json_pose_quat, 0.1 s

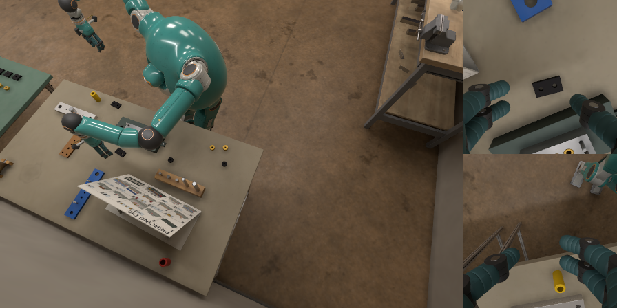R 290 -368 1069, 0 0 -100, -34 94 0, 40, tips 0 -29 145, 12 28 146, -12 28 146. L 540 143 974, 0 2 -100, 0 -100 -2, 61, tips 0 40 145, 12 -39 146, -12 -39 147. Base. Camera 337 903 1983, -23 -33 -92, -79 61 -2
{"right": {"position": [0.290, -0.368, 1.069], "rotation": [0.000, -0.173, 0.985, 0.000], "gripper": 0.040, "thumb": [0.000, -0.029, 0.145], "index": [0.012, 0.028, 0.146], "middle": [-0.012, 0.028, 0.146]}, "left": {"position": [0.540, 0.143, 0.974], "rotation": [0.009, -1.000, -0.001, 0.002], "gripper": 0.061, "thumb": [0.000, 0.040, 0.145], "index": [0.012, -0.039, 0.146], "middle": [-0.012, -0.039, 0.147]}, "base": [0.000, 0.000, 0.000]}

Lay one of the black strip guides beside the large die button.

{"left": {"position": [0.526, 0.136, 0.945], "rotation": [0.005, -0.997, -0.078, 0.003], "gripper": 0.062, "thumb": [0.000, 0.039, 0.145], "index": [0.012, -0.039, 0.147]}}
